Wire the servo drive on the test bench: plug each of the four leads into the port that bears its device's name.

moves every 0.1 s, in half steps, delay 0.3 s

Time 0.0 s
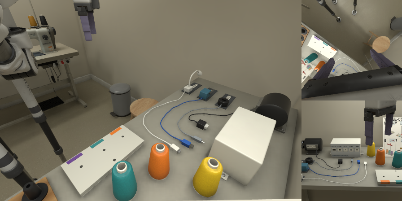C534 R445528396500600500482500598110e428502313

hold
B504499500
B515498500
B530496500
B544494500
B554492500
B559492500
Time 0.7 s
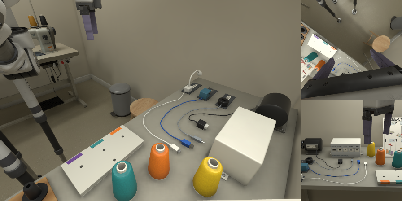C534 R453528396501600500482500598110e434502313

B558492500
B553492500
B543493500
B531496499
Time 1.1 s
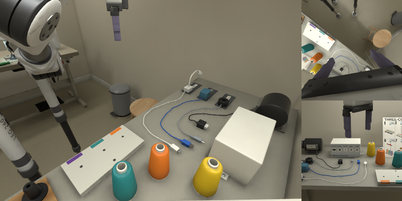C534 R476528397500600500482500598110e458502314

B516498499
hold
hold
hold
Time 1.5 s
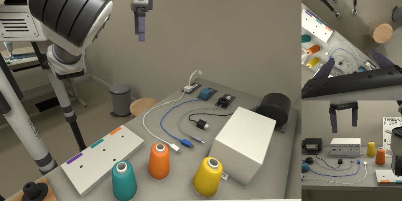C534 R491528398500600500482500598110e472502315

hold
hold
hold
R500500500500500500460
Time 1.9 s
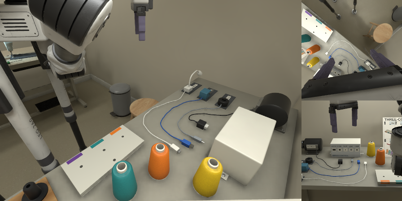C534 R490528398500600500482500598110e472502315

R508506498500504498460
R516512493500508498460
R530524487498516496500
R543534482498522492500
R555544476498528488460
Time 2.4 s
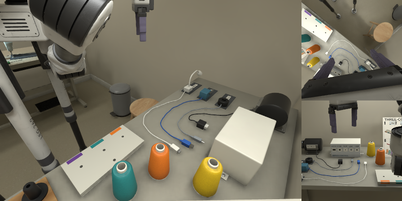C534 R491529397501600500485500599110e472502314

R563550472498532488463e483506485
R567554469498534488500e483504487
R569554471497536486500
R569552471497536486500e508522492
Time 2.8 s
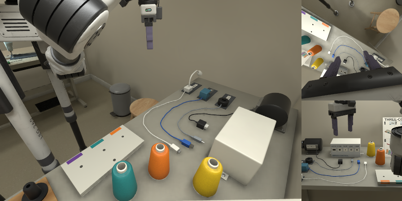C534 R503538392508600497505503600070e469504311

R567552469497536486500e522536493
R567554469498534488500e518528495
R567554471496534488500e512512502
R565556471495536486500
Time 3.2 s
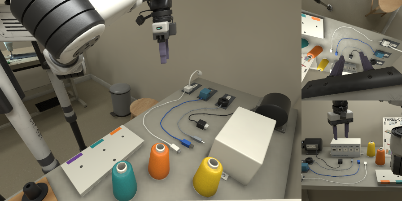C534 R519551384516598491534503594046e470508309

R565558471497534486500
R563562470498528488500
R563566470498518492500
R563572470500510496500
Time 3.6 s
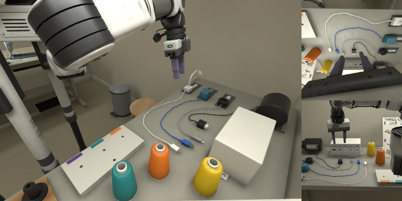C534 R531562379521597485555502584046e473511310

R561576470
R553572472
R545562476
R531544483
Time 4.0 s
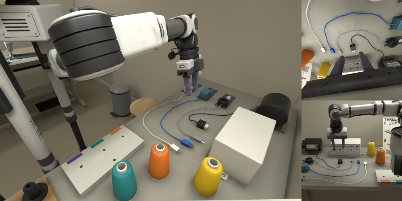C534 R546579371522596482562500578046e477518310

R518526491
R508510498
hold
R500500500
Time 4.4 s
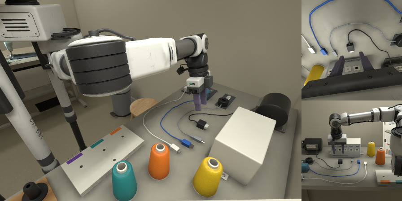C534 R552587367523596482562500578046e480524309

hold
R500502500
R500508498
R500518496
R502534494
R502548492500502500500
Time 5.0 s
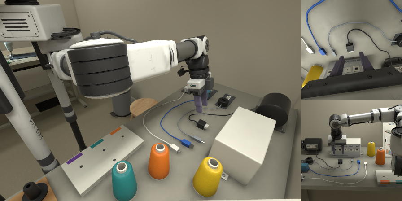C534 R552588367523596482562500578046e480524309

R506560490
R508562490
R508552490
R508536492
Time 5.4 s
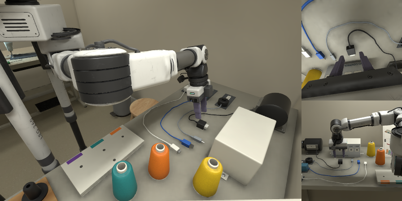C534 R553597365523596482563500578046e481529309

R506524496
R504514498
R502506498
hold
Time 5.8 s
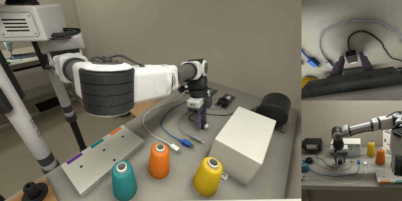C534 R554606364523596482563500578046e482533308

hold
R500500500500502500460
R500500500500502500460
R500500500500500500460
R500500500500500500461
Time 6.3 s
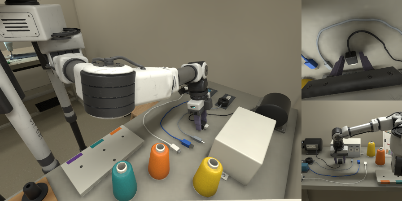C534 R554607363523596482563500578046e482534308

hold
hold
hold
hold
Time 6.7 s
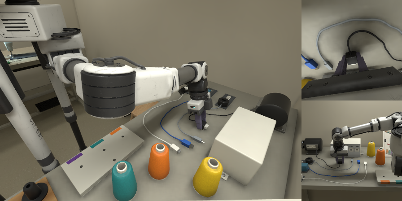C534 R554607363523596482563500577029e482534308

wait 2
R500488500
R502474500
R510454502
R526442505500502500500
R556454510500508500500
R580474511500510500500
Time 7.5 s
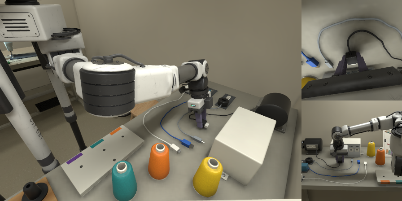C534 R555603363523596482563500577029e482531309

R578492505498508500500
R558496496498506500500
R536498491
R518498491
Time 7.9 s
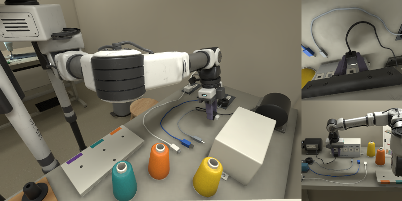C534 R568595365521596481567500574029e490529317

R508500494
hold
hold
hold
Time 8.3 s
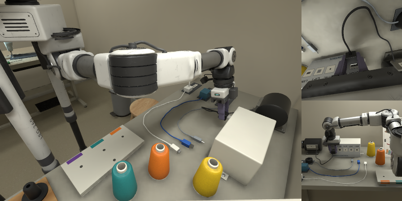C534 R574594363521596480569500573029e492530319

hold
R502500500502500498500
R506500498
R506500496
R506500496
R508500494
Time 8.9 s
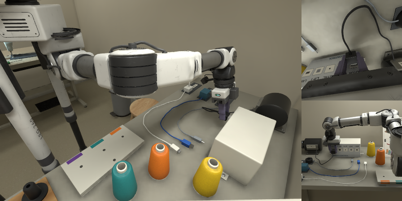C534 R575594363522596480569499573029e492530319

R510500490
R512500490
R514502487
R515502485
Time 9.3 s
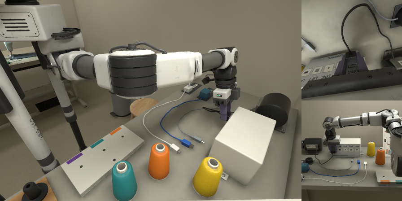C534 R576594363522596481569499573029e492530319

R517502483
R519502481
R523502479498502496500
R525502477
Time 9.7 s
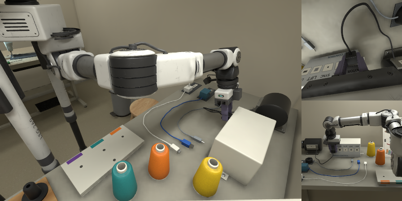C534 R577594362521596481568500573029e493531319

R529502475
R527502475
R502504498500500500500
R502502498498502496500
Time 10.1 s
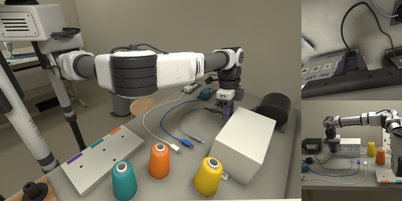C534 R577594361520596482569500573029e493531320

hold
hold
hold
hold
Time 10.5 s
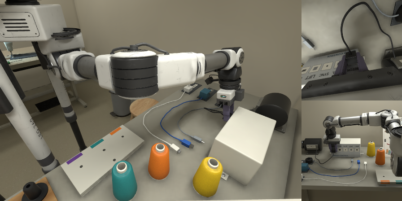C534 R577594361520596482569499573029e493530319

R500502496498502496500
R498502500
R496502500
hold
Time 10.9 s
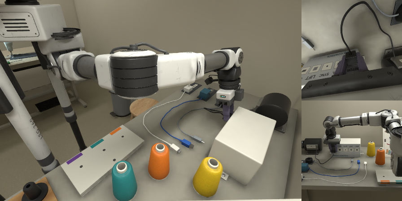C534 R577594361521596481569499573029e492530319

hold
R500500500500500500500
hold
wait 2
R500500500500500500510
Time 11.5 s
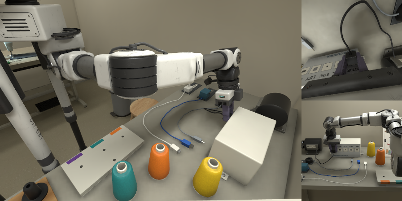C534 R577594361523595481569499573029e492530319

hold
hold
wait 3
R498496502
R494488504
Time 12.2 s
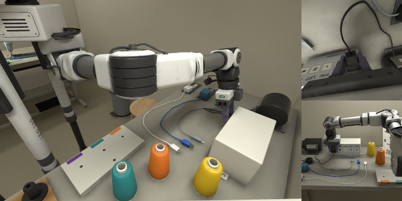C534 R578594361523595481569499573039e492530319

R490474506
R484454507
R470448501500498500491
R441466484500496500500
R417488469500494500500
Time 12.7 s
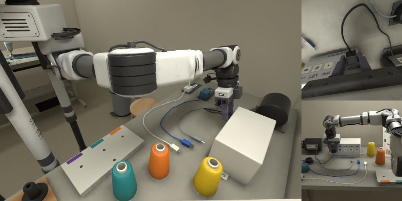C534 R576590362523595481569498573039e491527319

R406498462500492500500
R406502460500492502500
R406506460498494502500
R415514463498494502500
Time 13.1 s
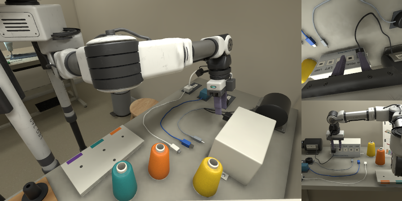C534 R562584358524595481566498575029e478522309

R439528468500494502500
R467538475
R489536486
R500526494
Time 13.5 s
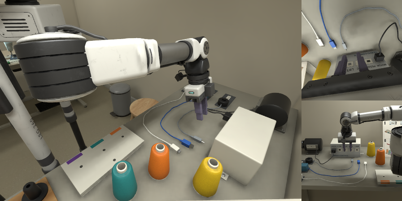C534 R543586351524595481562500578030e463522299

hold
hold
hold
R502510498
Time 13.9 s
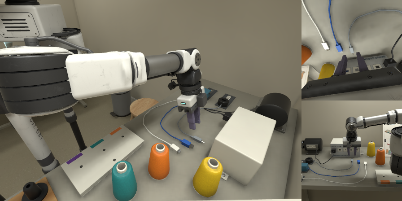C534 R541593348524595482562500579030e461524298

R504520496
R510538494500502500500e510526498
R514550489e512534498
R512552490500502500500
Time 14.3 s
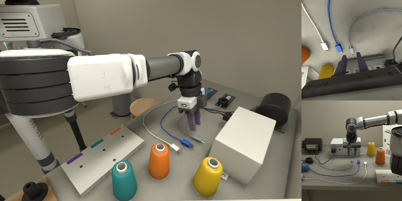C534 R542595347524595482562500579030e462525298

R510542492
R508528496
R504516498
R502506498
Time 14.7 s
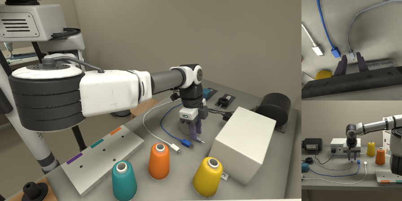C534 R544605345523595482563500578030e464531298

hold
hold
R500500500500502500470
hold
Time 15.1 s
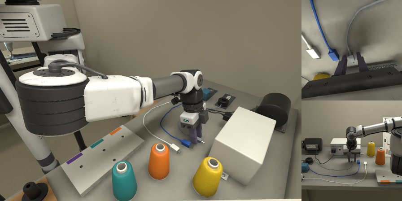C534 R545607345523595482563500578030e464533298

hold
hold
hold
hold
hold
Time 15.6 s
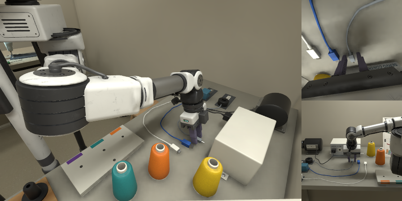C534 R545607345523595481563500577017e465533298

hold
R500490500
R500478500
R504458504
R512444510
